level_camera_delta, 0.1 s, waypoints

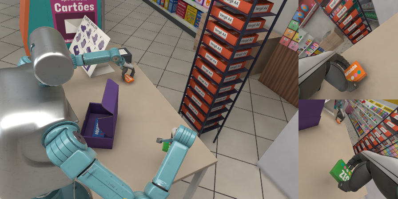R 206 774 610, 0 100 0, 18 0 98, 50, tips 15 14 124, 21 79 125, 4 79 125. L -39 871 1251, 0 100 0, -75 0 -67, 50, tips 15 -15 124, 21 -80 125, 4 -80 125. Base. Camera 897, 8 64 76, 99 -13 0

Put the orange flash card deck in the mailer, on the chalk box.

R500500499499499500485t501514498i500492499m500494499 L434429418501515500486t501487498i499510499m500506499 B500500500
